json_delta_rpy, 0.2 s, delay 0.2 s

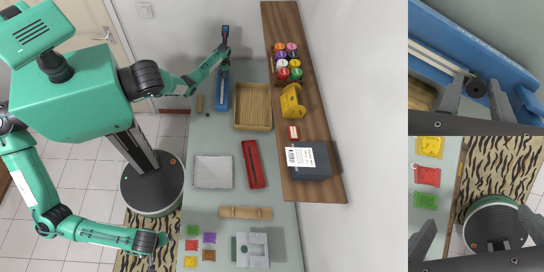R 570 74 195, 0 0 -100, 0 -100 0, 110. L -318 751 91, 1 1 -100, -100 5 -1, 33. Base. Camera 678 285 1229, -45 13 -88, 35 94 -4

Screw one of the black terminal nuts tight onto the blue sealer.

{"left": {"rotation": {"roll": -0.2, "pitch": 0.0, "yaw": 1.1}}}
